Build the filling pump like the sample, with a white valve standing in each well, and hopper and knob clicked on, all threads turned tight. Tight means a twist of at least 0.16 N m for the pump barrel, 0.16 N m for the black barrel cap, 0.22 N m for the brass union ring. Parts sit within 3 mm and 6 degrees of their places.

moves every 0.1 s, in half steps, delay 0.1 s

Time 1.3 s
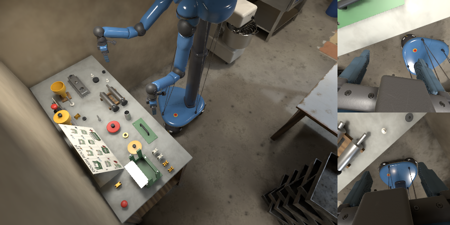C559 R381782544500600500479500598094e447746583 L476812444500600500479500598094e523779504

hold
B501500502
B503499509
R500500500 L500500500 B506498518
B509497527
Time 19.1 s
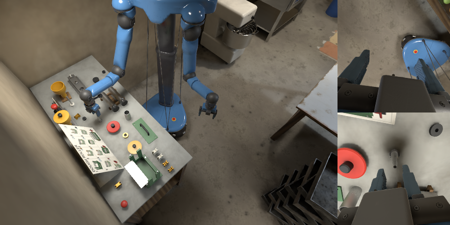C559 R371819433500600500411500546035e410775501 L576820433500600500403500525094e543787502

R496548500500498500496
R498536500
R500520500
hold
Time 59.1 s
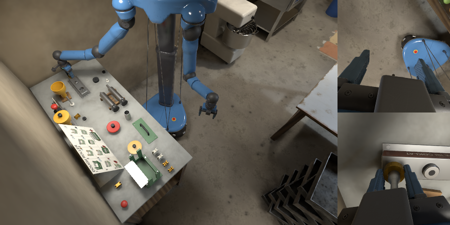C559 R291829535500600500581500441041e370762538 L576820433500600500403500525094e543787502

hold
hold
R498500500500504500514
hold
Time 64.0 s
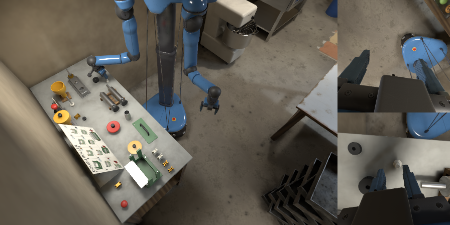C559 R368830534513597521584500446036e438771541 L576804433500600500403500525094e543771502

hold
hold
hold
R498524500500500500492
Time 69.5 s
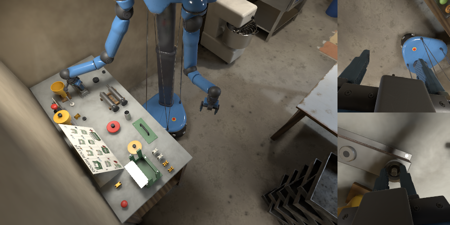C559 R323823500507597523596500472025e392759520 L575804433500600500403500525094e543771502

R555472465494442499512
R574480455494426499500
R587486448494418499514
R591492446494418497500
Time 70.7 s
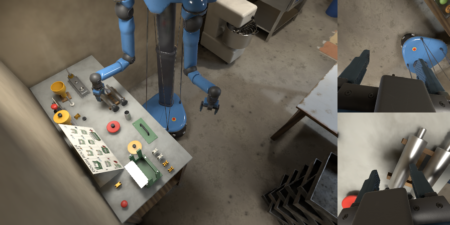C559 R378816467489599501506500600067e429771533 L576804433500600500403500525094e543771502

R595498446501410492500
R595498446503410492500
R595498446503410492500
R597498449505410492500
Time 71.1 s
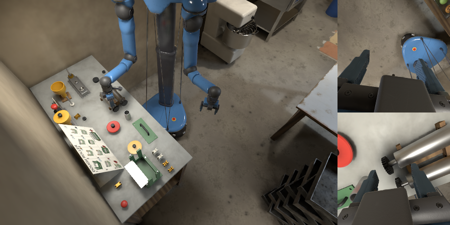C559 R399815456494600497441499581067e430771531 L576804433500600500403500525094e543771502

R595498448505410494500
R595500446504412496500
R583504453504424496500
R557510467504444496500
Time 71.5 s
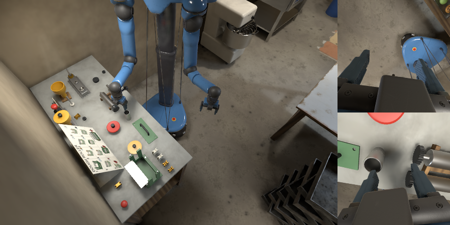C559 R418815446499600498405499532067e431770525 L576804433500600500403500525094e543771502

R534510481502466498500
R513504491500486500500
hold
hold
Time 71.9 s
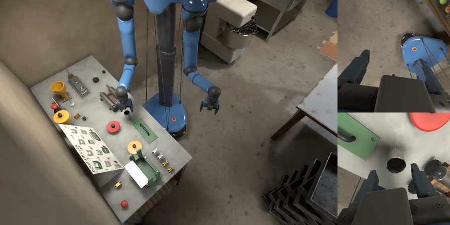C559 R426817441500600500400500504067e432769520 L576804433500600500403500525094e543771502

hold
R496538498500500500492
R490570495
R492556497
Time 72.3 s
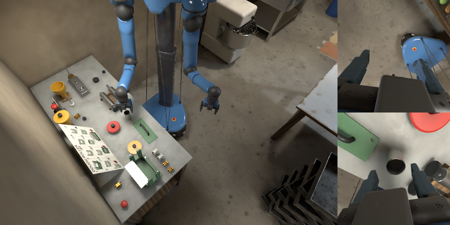C559 R426820441500600500400500504067e432769520 L576804433500600500403500525094e543771502

R496526498
R500508500
hold
R500500502500500500473
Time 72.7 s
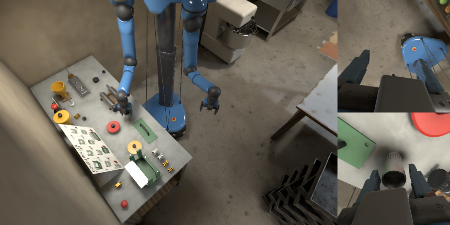C559 R425828440500600500400500504059e432769520 L576804433500600500403500525094e543771502

hold
R500500500
hold
hold
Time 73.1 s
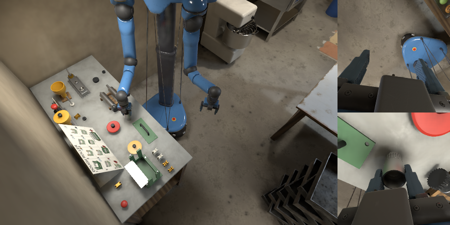C559 R425828440500600500400500504043e432769520 L576804433500600500403500525094e543771502

hold
R500490500
R498478502
R487458507
R472440516500498500500
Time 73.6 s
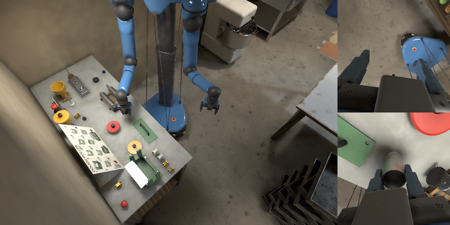C559 R423824441500600500400500504043e432769520 L576804433500600500403500525094e543771502

R457428526500496500500
R445424535
R434430544498502500500
R425446549496504502500
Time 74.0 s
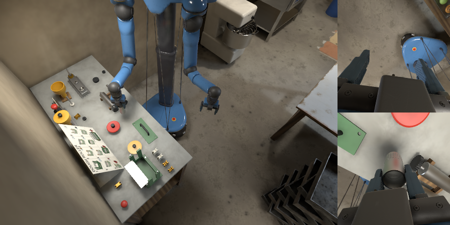C559 R414810447500600500400500502043e430770523 L576804433500600500403500525094e543771502

R419470555496508504500
R416488561498510502500
R416498565500512502500
R414500567500514502500
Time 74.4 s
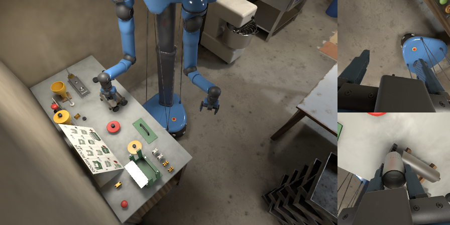C559 R394805461499600497400499510043e429771531 L576804433500600500403500525094e543771502

R414498567500516502500
R414498565500516502500
R414500565502516502500
R414498567502516502500
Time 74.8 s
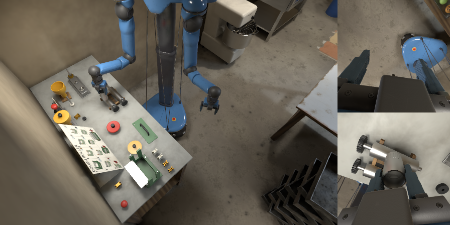C559 R374805476498600497402499522043e427771533 L576804433500600500403500525094e543771502

R414498567502516500500
R414498565502514500500
R414496565502512500500
R416496567502512500500
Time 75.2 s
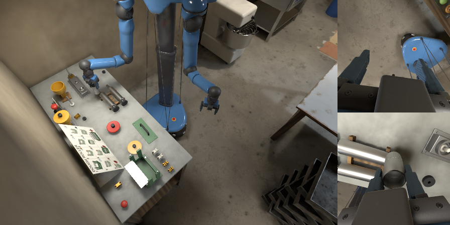C559 R358805488498600498405499531043e423770532 L576804433500600500403500525094e543771502

R416496567502510498500
R414496565504508498500
R412496562502506498500
R410498560502504500500
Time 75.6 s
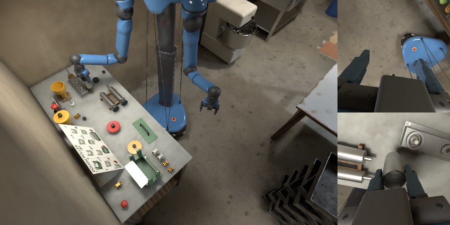C559 R339805502500600500407500537043e412768531 L576804433500600500403500525094e543771502

R407502556502502500500
R405506550500500500500
R406514546500496502500
R408520540500494502500
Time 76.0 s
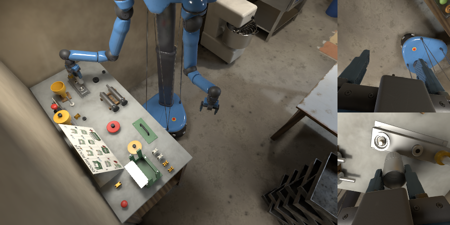C559 R316807515501600500407501537043e393761532 L575804433500600500403500525094e543771502

R429520530
R452516520500498502500
R477508510
hold
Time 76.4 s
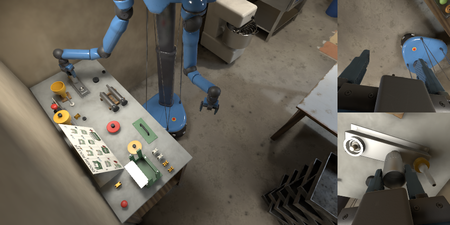C559 R305812520501600500406501535043e384756533 L575804433500600500403500525094e543771502

hold
hold
R500496500
R498500500
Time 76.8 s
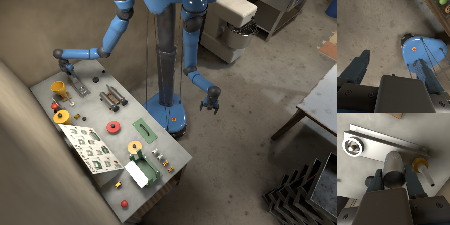C559 R305811520500600500406500535043e384756533 L576804433500600500403500525094e543771502

R498506500
R498512500
R500516500
R502514500
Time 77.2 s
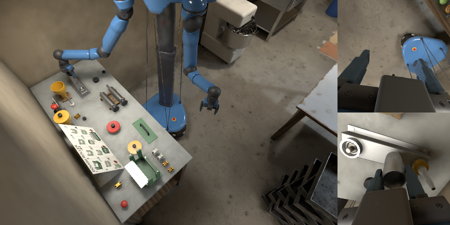C559 R304814520500600500406500535043e383756532 L575804433500600500403500525094e543771502

hold
hold
hold
R498500500500544500500
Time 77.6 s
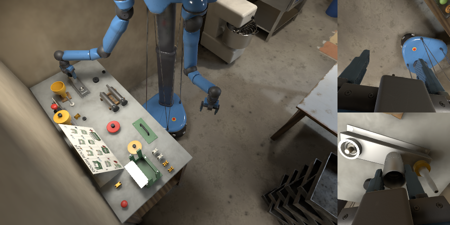C559 R305815520500600500406500535043e384756532 L576804433500600500403500525094e543771502

R498500500500588500500
R498500500500602500500
R498500502500604500500
R498498502500606500500
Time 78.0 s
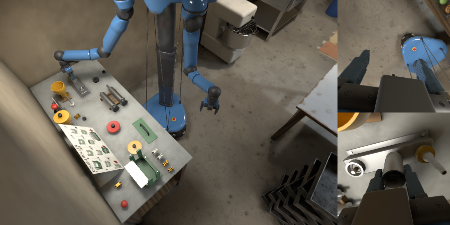C559 R305815520500600500444500583043e384756532 L576804433500600500403500525094e543771502

R498498502500606500500
R498498502500606500500
R498498502500606498500
R498498502500606498500
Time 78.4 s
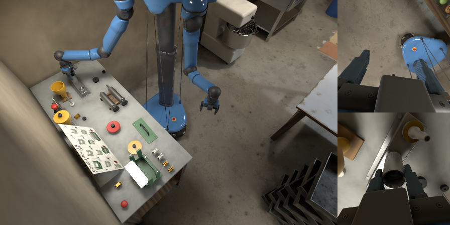C559 R305815520500600500521500598043e384756532 L576804433500600500403500525094e543771502

R498498502500606500500
R498498502500606500500
R498498502500604500500
R498498502500604500500
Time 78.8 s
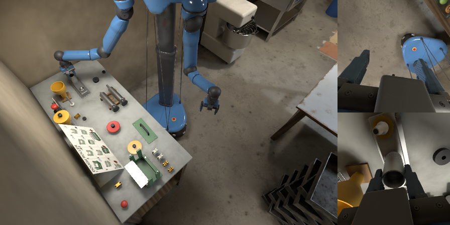C559 R305815520500600500585500553043e384756532 L576804433500600500403500525094e543771502

R498498502500606500500
R498498502500606500500
R498498502500606500500
R500498502500606500500
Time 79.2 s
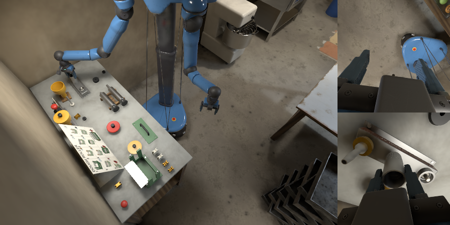C559 R305815520500600500597500476043e384756532 L576804433500600500403500525094e543771502

R500498502500606500500
R500498502500604500500
R500498502500596500500
R500496502500560500500
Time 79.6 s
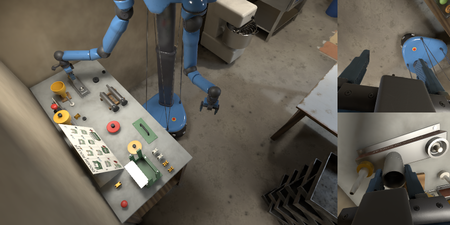C559 R305816520500600500543500410043e384756532 L576804433500600500403500525094e543771502

hold
hold
hold
R500498502500500500511
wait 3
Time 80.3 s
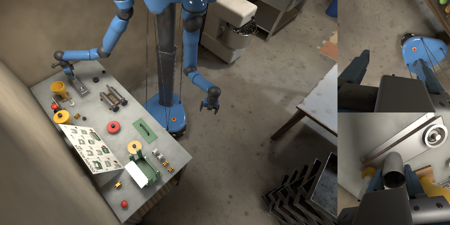C559 R305816520500600500535500406043e384756532 L576804433500600500403500525094e543771502

hold
hold
R502502500500476498500
R502502500500430498500
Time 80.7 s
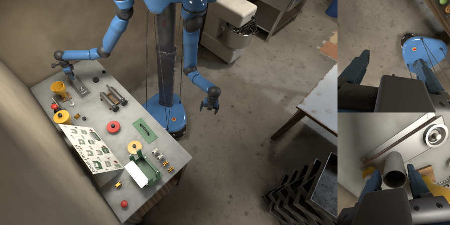C559 R304815520500600500538500407054e383756532 L576804433500600500403500525094e543771502

R500500500500400500500
R500498500500392500500
R500500500500392500500
R500500500498392500500
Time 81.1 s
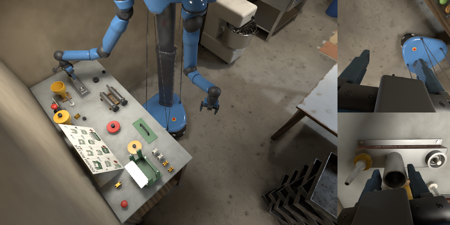C559 R304815520500600500585500448054e383756532 L576804433500600500403500525094e543771502

R502500500498392500500
R500498500500392500500
R500498500500392500500
R500500500500390500500
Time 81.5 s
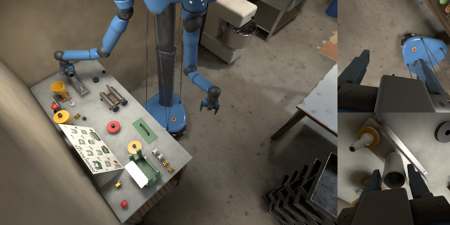C559 R304815520500600500592500538054e383756532 L576804433500600500403500525094e543771502

R500500500500390500500
R500500500500392500500
R500498500500392500500
R502500500500392500500
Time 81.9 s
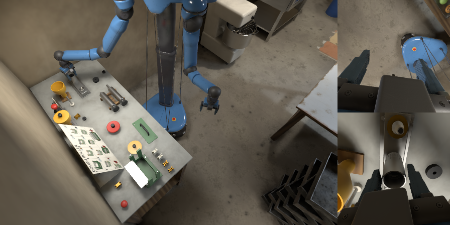C559 R304815520500600500534500594054e383756532 L576804433500600500403500525094e543771502

R502500500500390500500
R500498500500390500500
R500498500500392500500
R500500500500392500500
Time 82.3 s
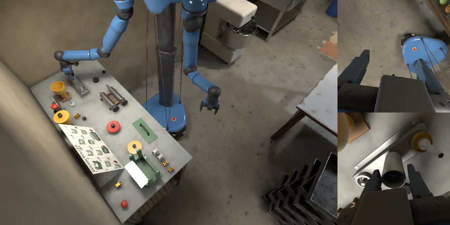C559 R305815520500600500452500588054e384756532 L576804433500600500403500525094e543771502

R500500500500390500500
R500498500500392500500
R500498500500392500500
R500500500500392500500
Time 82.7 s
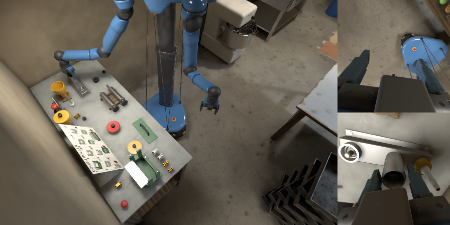C559 R305815520500600500406500534054e384756532 L576804433500600500403500525094e543771502

R500500500500392500500
R500500500500390500500
R500500500500390500500
R500500500500392500500
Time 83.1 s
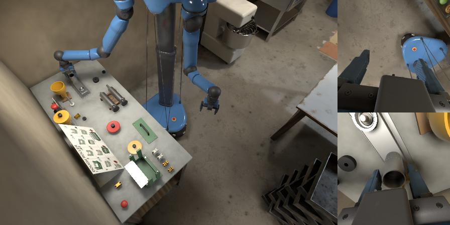C559 R305815520500600500412500453054e383756532 L576804433500600500403500525094e543771502

R500498500500392500500
R500498500500392500500
R500500500500416500479
R500500500500460500500
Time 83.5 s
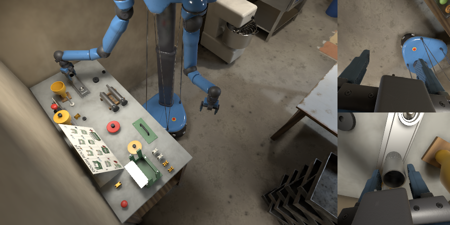C559 R305815520500600500476500403054e383756532 L576804433500600500403500525094e543771502

hold
hold
hold
hold
